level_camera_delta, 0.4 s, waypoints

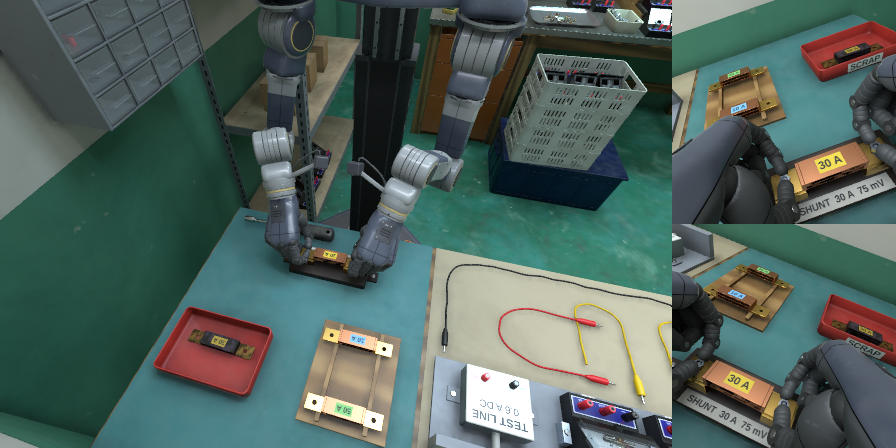R -63 595 415, 37 93 -8, -21 0 -98, 0, tips 18 35 106, 19 56 108, 6 43 71, -10 40 63, -21 39 57. L 32 594 390, -36 93 9, 22 -1 98, 0, tips 18 -35 106, 19 -56 108, 7 -44 71, -10 -40 63, -21 -39 57. Base. Camera 633, 0 77 64, 100 0 0

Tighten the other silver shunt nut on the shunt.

R500500500501580500500t500506498i501493496m500500495r500500496l500501497 L499499501499580501500t501492497i501507496m500500496r500500496l500499497 B500500500
